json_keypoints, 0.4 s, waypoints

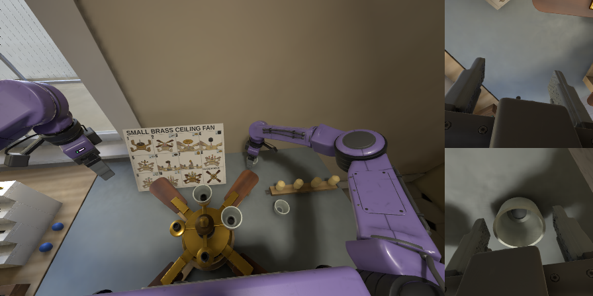R 596 -206 40, 0 0 -100, 87 -48 0, 81. L 410 329 311, 0 0 -100, -70 -72 0, 81. Base. Camera 129 -7 672, 66 -6 -75, -9 -100 0
{"right": {"points": [596.0, -205.9, 160.1, 551.6, -181.4, 40.3, 639.7, -230.2, 40.0]}, "left": {"points": [409.8, 329.6, 430.7, 375.1, 293.2, 310.6, 445.4, 365.8, 310.8]}, "base": [0.0, 0.0, 0.000]}

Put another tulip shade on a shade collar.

{"right": {"points": [595.9, -205.8, 155.0, 569.2, -191.0, 35.1, 622.3, -220.4, 34.9]}, "left": {"points": [409.6, 329.6, 430.7, 374.9, 293.2, 310.7, 445.2, 365.8, 310.8]}, "base": [-0.1, 0.0, 0.000]}
